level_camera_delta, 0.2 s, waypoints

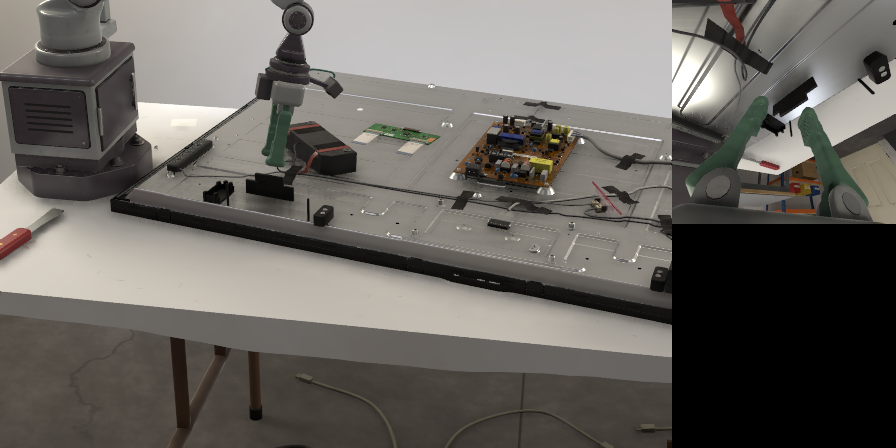R -100 699 1654, -19 97 -14, 17 -11 -98, 40. Camera 809, 0 45 89, 100 0 0

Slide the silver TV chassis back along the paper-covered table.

R491501490507538492497
